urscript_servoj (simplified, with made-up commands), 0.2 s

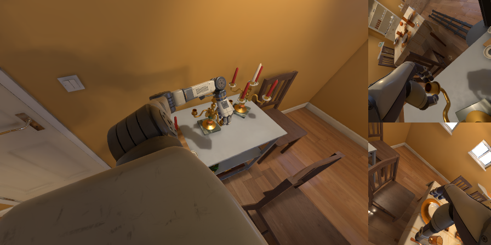R joints 56 77 -29 120 -105 86 -146, 487 -364 1315, 1 1 -100, 100 3 2, 96, tips 15 -12 123, 21 106 124, 4 106 125, -13 107 122, -28 104 102. L joints 24 55 -17 70 93 -85 -106, 504 456 1001, 20 2 -98, 5 100 3, 36, tips 16 -21 124, 24 -72 126, 6 -73 125, -10 -41 64, -21 -38 58. Torso joints 894. Base. Head 66 50. Camera 81 71 1601, 26 59 -77, 92 -40 0
right: servoj([0.9762, 1.3417, -0.5130, 2.0866, -1.8276, 1.4994, -2.5468])
right: rq_move(0)
right: set_thumb([0.015, -0.012, 0.123])
right: set_index([0.021, 0.106, 0.124])
right: set_middle([0.004, 0.106, 0.125])
right: set_ring([-0.013, 0.107, 0.122])
right: set_little([-0.028, 0.104, 0.102])
left: servoj([0.4145, 0.9546, -0.2960, 1.2169, 1.6249, -1.4887, -1.8514])
left: rq_move(158)
left: set_thumb([0.016, -0.021, 0.124])
left: set_index([0.024, -0.072, 0.126])
left: set_middle([0.006, -0.073, 0.125])
left: set_ring([-0.010, -0.041, 0.064])
left: set_little([-0.021, -0.038, 0.058])
set_torso([0.894])
set_base([0.000, 0.000, 0.0000])
set_head([1.1586, 0.8725])

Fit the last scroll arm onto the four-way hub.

right: servoj([0.9751, 1.3441, -0.5122, 2.0882, -1.8262, 1.4979, -2.5463])
left: servoj([0.4029, 0.9854, -0.2758, 1.2701, 1.6447, -1.5050, -1.8124])
left: rq_move(138)
left: set_thumb([0.015, -0.017, 0.124])
left: set_index([0.024, -0.076, 0.125])
left: set_middle([0.006, -0.077, 0.125])
left: set_ring([-0.010, -0.041, 0.065])
left: set_little([-0.021, -0.039, 0.059])
set_base([0.000, 0.000, 0.0002])
set_head([1.1575, 0.8723])
